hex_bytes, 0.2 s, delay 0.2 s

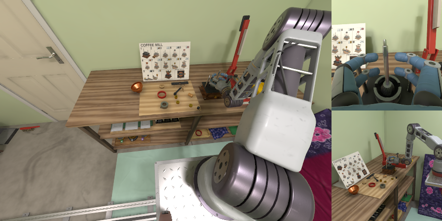R 376 511 679, -10 3 99, 99 2 10, 32, tips 19 -24 131, 18 24 131, -18 24 131, -18 -24 130. Base. Head -6 54. Camera 672, 0 81 58, 100 0 0

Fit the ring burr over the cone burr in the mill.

80B8006CA800800800BEE800800800800800800800800800800800800800800800800800
